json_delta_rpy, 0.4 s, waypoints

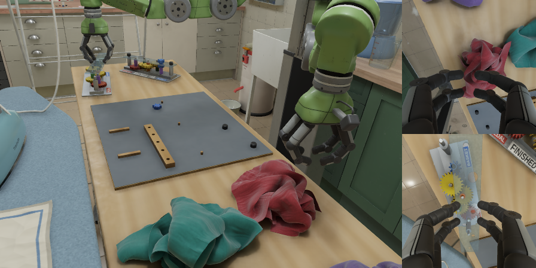R 663 -313 111, -1 1 -100, -95 32 1, 31, tips 18 -23 146, 18 24 146, -18 24 146, -18 -26 147. L 378 534 125, 0 0 -100, 95 -32 0, 17, tips 18 16 131, 18 -16 131, -18 -16 130, -18 16 130. Base. Camera 787 893 454, -37 -79 -49, -91 40 4

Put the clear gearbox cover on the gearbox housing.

{"right": {"position": {"x": 15.6, "y": -26.0, "z": -12.2}, "rotation": {"roll": -0.1, "pitch": -0.5, "yaw": 10.6}, "grip": 0.13, "thumb": {"thumb_x": 0.0, "thumb_y": 11.0, "thumb_z": -4.0}, "index": {"index_x": 0.0, "index_y": -17.9, "index_z": -6.1}, "middle": {"middle_x": 0.0, "middle_y": -18.8, "middle_z": -6.4}, "ring": {"ring_x": 0.0, "ring_y": 20.8, "ring_z": -6.5}}, "left": {"position": {"x": -0.1, "y": 0.1, "z": 0.0}, "thumb": {"thumb_x": 0.0, "thumb_y": 0.0, "thumb_z": 0.1}, "index": {"index_x": 0.0, "index_y": 0.1, "index_z": 0.1}, "middle": {"middle_x": 0.0, "middle_y": -0.1, "middle_z": -0.1}, "ring": {"ring_x": 0.0, "ring_y": -0.2, "ring_z": -0.1}}}
